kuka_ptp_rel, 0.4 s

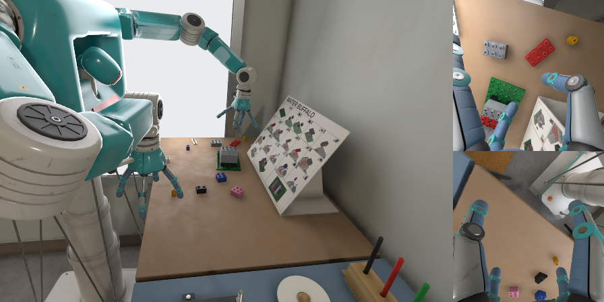R joints 49 54 -74 135 59 -87 -1, 272 -201 111, 0 1 -100, 0 100 1, 126, tips 0 -73 123, 72 0 123, 0 72 123, -72 0 123. L joints 86 46 -115 64 116 -60 -89, 538 337 113, -9 4 -100, 42 91 0, 50, tips 0 32 123, 96 0 108, 0 -31 123, -92 0 112. Torso joints 524. Base. Camera 410 -724 478, 7 90 -42, 100 -5 6

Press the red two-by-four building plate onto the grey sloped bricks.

R: PTP_REL {A1 -0.23, A2 -0.13, A3 -0.22, A4 -0.24, A5 -0.39, A6 0.17, A7 -0.09}
L: PTP_REL {A1 -2.38, A2 -3.12, A3 -0.62, A4 -10.60, A5 6.96, A6 -1.66, A7 15.25}
L: GRIP(52.3)
SET_torso({t1 2.4})
